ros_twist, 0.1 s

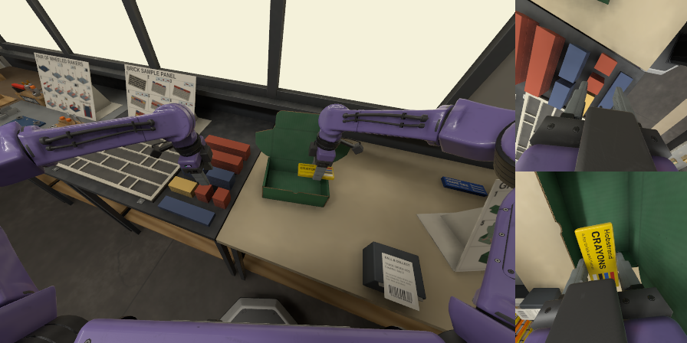R 561 -197 926, 0 -1 -100, 99 -14 0, 53. L 493 177 974, 9 -11 -99, -100 0 -9, 49. Base. Head 2 50. Camera 128 2 1424, 65 2 -76, 3 -100 0

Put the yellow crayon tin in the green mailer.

right_twist: {linear: {x: 0.021, y: 0.117, z: -0.170}, angular: {x: 0.00, y: 0.00, z: 0.00}}
right_gripper: {position: 0.043}
left_twist: {linear: {x: 0.000, y: 0.000, z: 0.000}, angular: {x: 0.00, y: 0.00, z: 0.00}}
left_gripper: {position: 0.049}
cmd_vel: {linear: {x: 0.000, y: 0.000}, angular: {z: 0.00}}
head: {pan: 0.00, tilt: 0.00}
